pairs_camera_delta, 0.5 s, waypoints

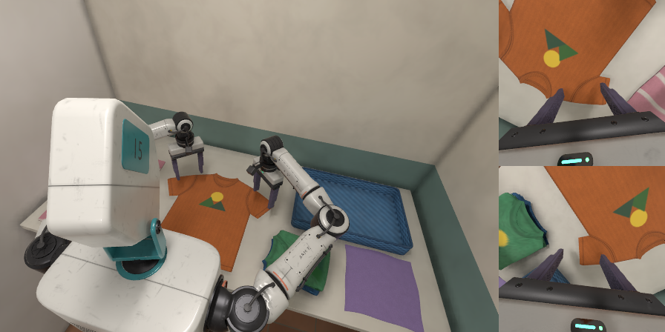R 57 122 994, -7 73 68, -53 -60 59, 91. L -257 31 1065, -7 72 69, -87 29 -39, 91. Base. Camera 887, 7 -72 -69

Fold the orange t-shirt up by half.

R: position x=-19 y=-16 z=+45 rotation rx=-1.0 ry=+15.1 rz=+14.4 grip=-8 | L: position x=+3 y=-4 z=+33 rotation rx=+1.6 ry=-14.8 rz=-14.6 grip=-8
